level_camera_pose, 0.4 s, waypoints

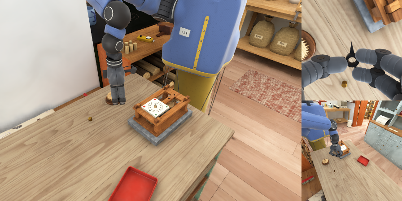R -124 565 657, 0 100 0, 22 0 -97, 8, tips 0 -18 159, 15 14 161, -15 11 161. Base. Camera 687, 2 65 76, 100 -4 0
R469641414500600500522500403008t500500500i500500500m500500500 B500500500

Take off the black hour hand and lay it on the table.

R449657419499600500525500403000t500504498i500495497m500499499
